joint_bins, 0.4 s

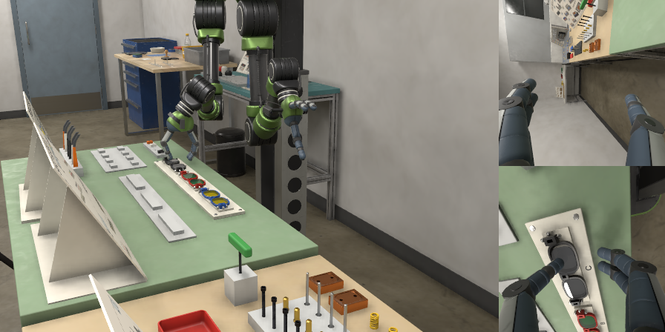R joints -65 16 101 -41 -98 -120, 358 192 918, 6 1 -100, -99 13 -5, 49, tips 0 -35 145, 12 31 147, -12 31 147. L joints 80 0 140 0 -108 0, 161 689 1087, 17 94 -31, -5 -31 -95, 126, tips 0 75 145, 12 -74 147, -12 -74 147. Torso joints 619. Base. Camera 862 1908 1429, -39 -87 -30, -91 41 -2

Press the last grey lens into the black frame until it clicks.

128 129 131 128 125 125 68 128 131 128 128 128 128 128 128 128 128 128 128 128 128 128 255 128 128 128 128 128 128 128 128 128 128 128 128 128
